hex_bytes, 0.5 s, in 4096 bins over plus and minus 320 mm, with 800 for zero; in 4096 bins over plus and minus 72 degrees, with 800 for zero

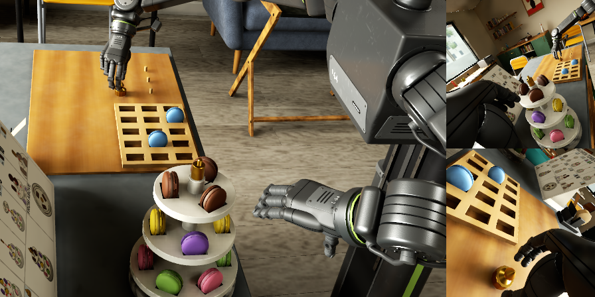R -158 759 1339, 0 100 0, -18 0 -98, 40, tips 12 13 105, 20 65 105, 5 66 105, -8 34 56, -18 33 50. L 174 506 575, -4 93 36, 78 25 -57, 81, tips 13 10 103, 18 -89 104, 3 -90 105, -11 -90 102, -24 -88 86. Base. Camera 804, 8 57 82, 99 -14 0

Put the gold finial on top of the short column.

81E803852800800800812800800800800800800800800800800800800800800800800800800800800800000800800800800800800800800800800800800800800800800800800
